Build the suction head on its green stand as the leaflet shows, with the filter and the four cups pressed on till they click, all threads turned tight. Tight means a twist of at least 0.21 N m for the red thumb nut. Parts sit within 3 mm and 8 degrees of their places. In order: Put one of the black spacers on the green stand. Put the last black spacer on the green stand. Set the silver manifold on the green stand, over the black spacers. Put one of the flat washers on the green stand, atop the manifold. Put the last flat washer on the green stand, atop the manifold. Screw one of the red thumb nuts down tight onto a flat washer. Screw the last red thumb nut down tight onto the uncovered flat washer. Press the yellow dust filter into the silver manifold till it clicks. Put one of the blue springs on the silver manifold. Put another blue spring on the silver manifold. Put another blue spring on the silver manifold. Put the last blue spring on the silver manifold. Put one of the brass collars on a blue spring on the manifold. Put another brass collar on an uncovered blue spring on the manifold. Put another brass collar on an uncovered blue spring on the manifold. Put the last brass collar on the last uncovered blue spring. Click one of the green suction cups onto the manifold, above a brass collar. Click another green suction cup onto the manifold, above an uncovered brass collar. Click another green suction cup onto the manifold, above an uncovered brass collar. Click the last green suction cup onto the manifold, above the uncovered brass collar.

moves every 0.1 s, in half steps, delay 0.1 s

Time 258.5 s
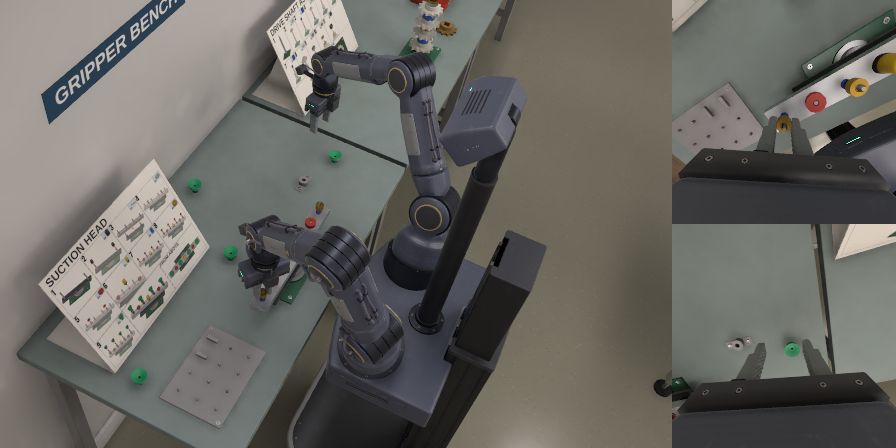C551 R527861634500600500557500582052e573766581 L495864488500600500587500549026e528755437

hold
hold
hold
L500496500
L496484511500498500500
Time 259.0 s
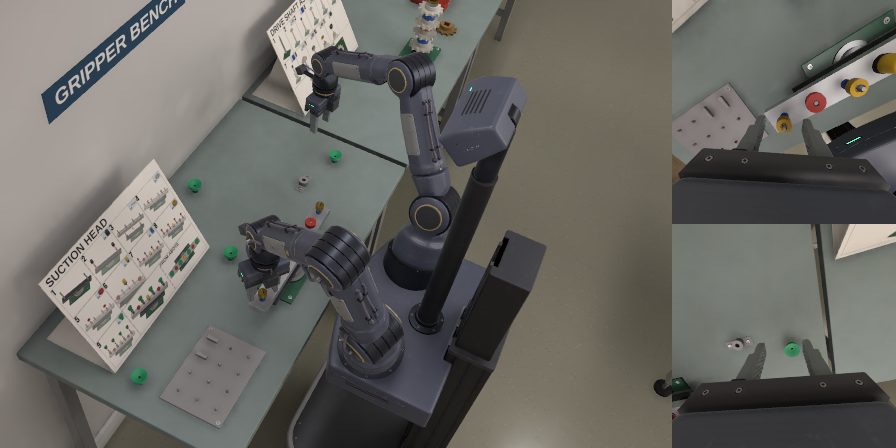C551 R527861634500600500557500582052e573766581 L495864488500600500587500549052e528755437

L489476528500496500500
L473488554500496500500
L461506576500496500500
L457522587500496500500
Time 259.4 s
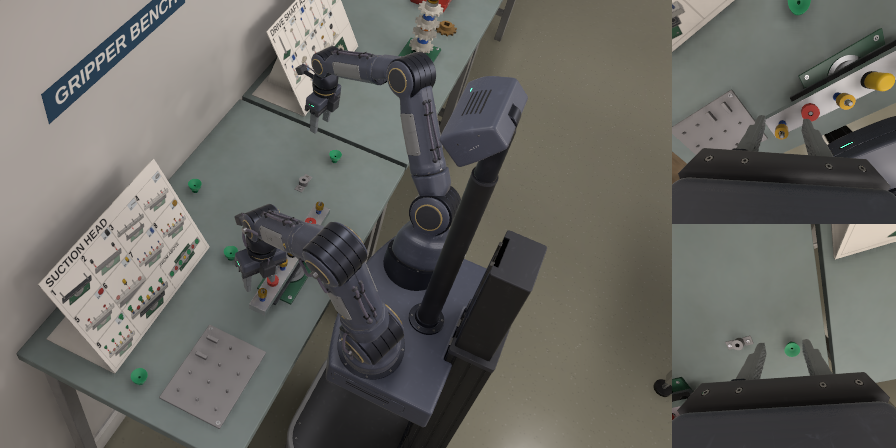C551 R527861634500600500557500582052e573766581 L492861494500600500586500551052e525755442

L457532589500496500500
L458540585
L458544585502496502500
L458548583502496502500
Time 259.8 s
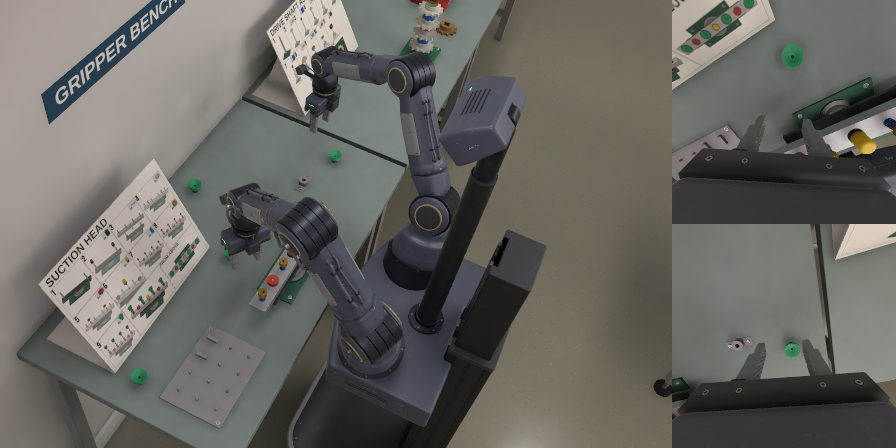C551 R527861634500600500557500582052e573766581 L482868514501600499585500553052e513762460

L462548574500496502500
L471544556500496502500
L482534536502496500500
L492518514
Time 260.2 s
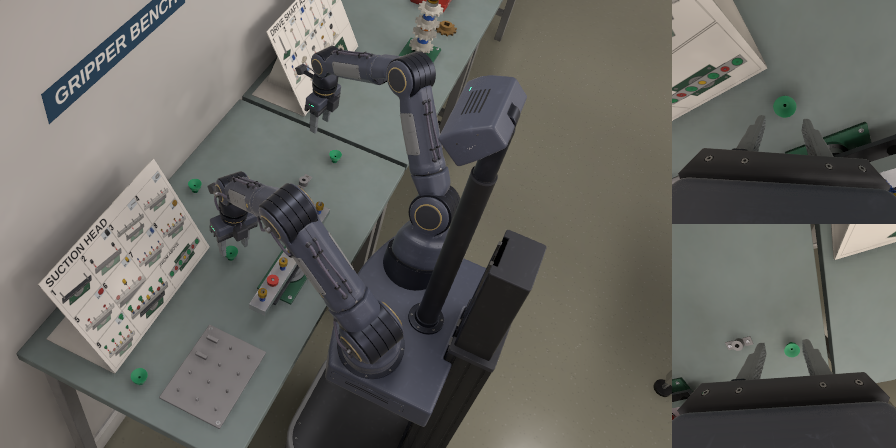C551 R527861634500600500557500582052e573765581 L473879531500600499583500556052e504774478

L498504502
hold
L500498498500500502500
hold
